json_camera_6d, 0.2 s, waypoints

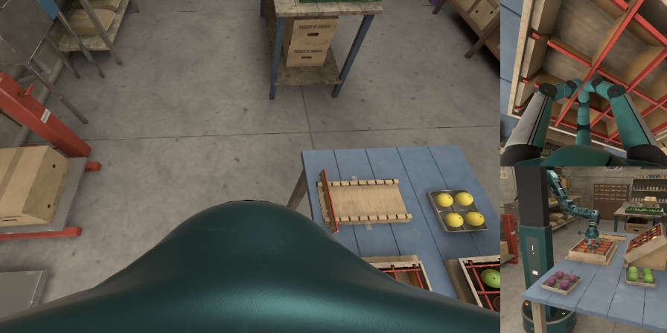R 443 526 636, -1 50 87, -4 -87 49, 0, tips 0 -11 153, 6 3 151, -6 4 151. Base. Camera 868, 0 -47 -88
{"arm": {"position": [0.443, 0.526, 0.636], "rotation": [-0.999, 0.027, -0.031, -0.039, -0.868, 0.494], "gripper": 0.000, "thumb": [0.000, -0.011, 0.153], "index": [0.006, 0.003, 0.151], "middle": [-0.006, 0.004, 0.151]}, "base": [0.000, 0.000, 0.000]}

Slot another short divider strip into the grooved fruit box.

{"arm": {"position": [0.443, 0.528, 0.639], "rotation": [-0.999, 0.028, -0.028, -0.039, -0.868, 0.495], "gripper": 0.016, "thumb": [0.000, 0.014, 0.137], "index": [-0.012, -0.015, 0.134], "middle": [0.010, -0.014, 0.136]}, "base": [0.000, 0.000, -0.001]}
